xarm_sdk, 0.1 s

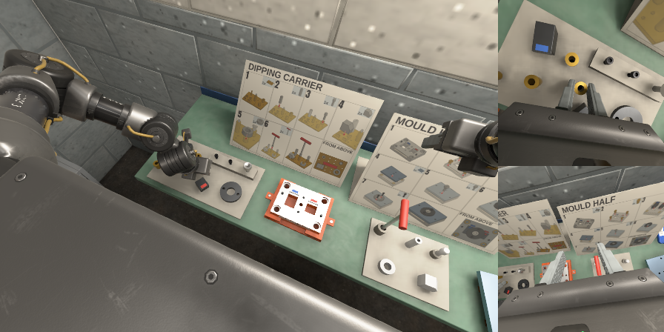R 510 -200 364, 57 3 -82, 6 -100 0, 60. L 425 352 40, 42 9 -90, 23 -97 0, 23. Base. Head 25 58. Camera 112 28 731, 48 22 -85, 42 -91 0
right.set_servo_cartesian([510.3, -200.0, 364.4, 179.9, -35.0, 3.3])
right.set_gripper_position(461)
left.set_servo_cartesian([425.2, 351.6, 40.2, 179.7, -25.2, 13.6])
left.set_gripper_position(180)
base.move(0.0, 0.0, 0.0)
head.move(24.8, 58.3)

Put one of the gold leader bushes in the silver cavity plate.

right.set_servo_cartesian([510.1, -199.7, 364.7, 179.8, -35.1, 3.3])
left.set_servo_cartesian([425.2, 351.9, 40.1, 179.6, -25.2, 13.7])
left.set_gripper_position(89)
base.move(0.1, 0.0, 0.0)
head.move(24.6, 58.3)
